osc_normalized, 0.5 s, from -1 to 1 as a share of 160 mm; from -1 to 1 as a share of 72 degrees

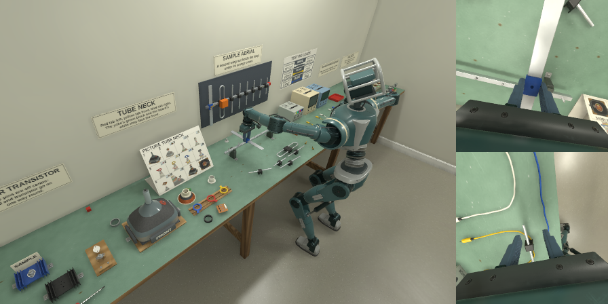R 264 -563 101, 0 0 -100, -100 3 0, 44. L 545 357 157, 1 0 -100, 1 100 0, 29. Base. Camera -380 1446 1113, 57 -56 -60, -70 -72 1

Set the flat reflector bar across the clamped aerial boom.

[0.000, 0.000, 0.000, 0.000, 0.000, 0.000, 0.21, 0.000, 0.000, 0.000, 0.000, 0.000, 0.000, 0.64, 0.100, 0.354, -0.010]
